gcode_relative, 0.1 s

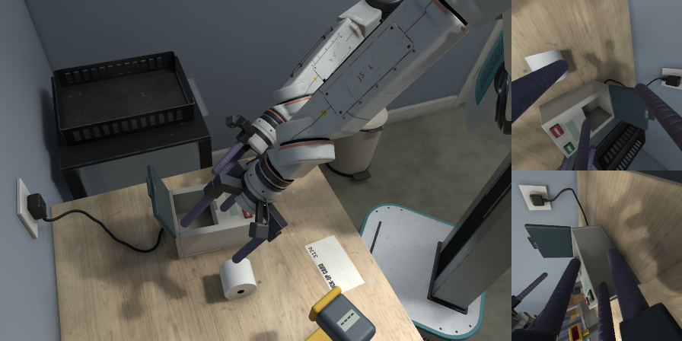R 599 462 954, 32 85 -41, 56 -52 -65, 50. L 524 630 1030, 46 37 -81, 63 51 59, 116. Camera 312 997 1694, 24 -60 -76, -91 -42 5

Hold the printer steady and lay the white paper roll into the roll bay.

T1 G91 G1 X-0.3 Y0.2 Z-0.1 A0.0 B0.0 C0.0 S48.9
T2 G91 G1 X-8.8 Y7.4 Z-9.5 A-1.1 B1.3 C0.2 S116.0
